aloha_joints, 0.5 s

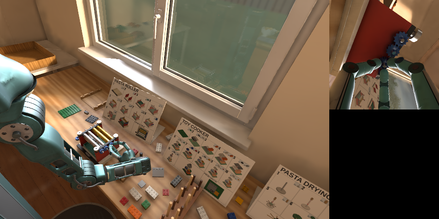R joints 10 9 71 45 -102 -114, 355 165 98, -26 97 0, 0 0 100, 16, tips 0 -16 152, 14 8 152, -14 8 153. Torso joints 654. Base. Camera 161 -458 918, 49 59 -64, 81 -57 10
[0.173, 0.157, 1.244, 0.792, -1.784, -1.985, 0.11, 0.000, -0.016, 0.152, 0.014, 0.008, 0.152, -0.014, 0.008, 0.153, 0.654, 0.000, 0.000, 0.000]

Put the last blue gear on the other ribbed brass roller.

[0.109, 0.215, 1.514, 0.670, -1.912, -2.095, 0.23, 0.000, -0.026, 0.153, 0.023, 0.013, 0.152, -0.022, 0.012, 0.153, 0.654, 0.000, 0.000, 0.000]
